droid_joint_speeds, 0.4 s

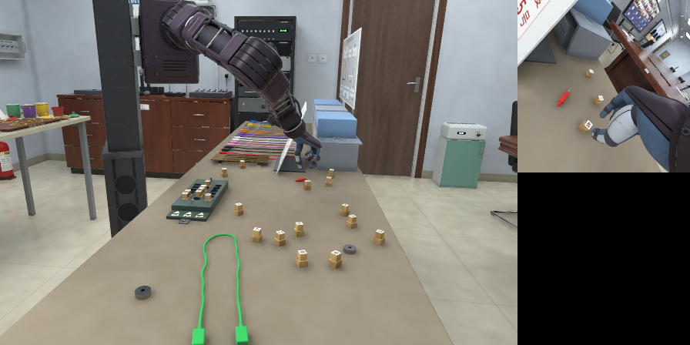R joints 45 69 -85 122 17 -51 73, 406 -225 77, 0 0 -100, 99 11 0, 12, tips 12 22 104, 12 57 105, 5 36 62, -8 34 55, -18 33 50. Torso joints 751. Base. Camera -68 -1168 359, 31 91 -28, 95 -32 1

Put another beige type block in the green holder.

[-0.09, -0.13, 0.05, -0.12, -0.08, -0.15, 0.21, 0.85, 0.000, 0.000, 0.000, 0.000, 0.000, 0.000, 0.000, 0.000, 0.000, 0.000, 0.000, 0.000, 0.000, 0.000, 0.000, 0.000, 0.000, 0.000, 0.000]
